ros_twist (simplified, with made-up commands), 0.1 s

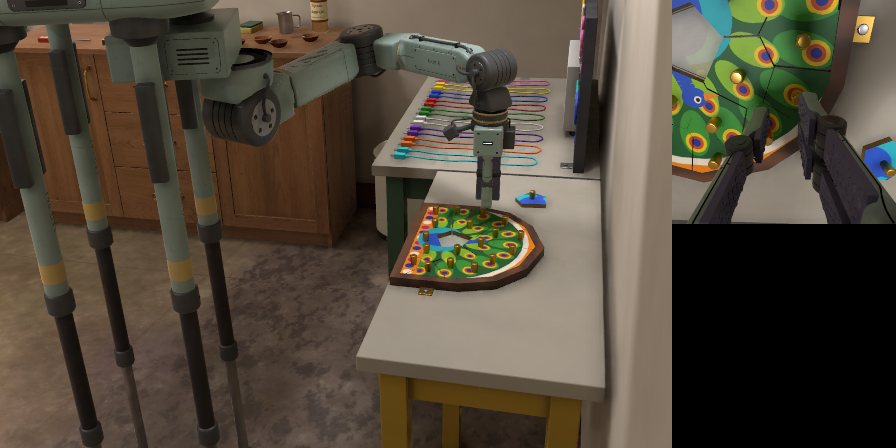R 684 -7 71, 0 0 -100, 22 98 0, 24. Base. Camera 447 -1404 707, -4 90 -44, 100 2 -5

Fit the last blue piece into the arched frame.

twist: {linear: {x: 0.166, y: 0.156, z: 0.001}, angular: {x: -0.02, y: 0.03, z: 0.89}}
gripper: {position: 0.024}
cmd_vel: {linear: {x: 0.000, y: 0.000}, angular: {z: 0.00}}
